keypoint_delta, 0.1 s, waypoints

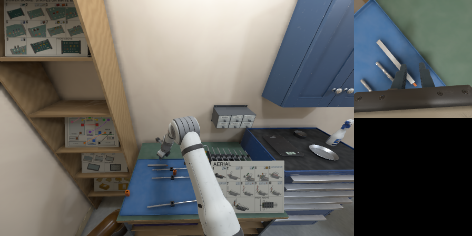R -121 749 651, -28 94 18, 56 0 83, 25. Base. Camera 1619, 0 51 86, 100 0 0

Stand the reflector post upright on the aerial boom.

R466505519491493450442492466 B501500500
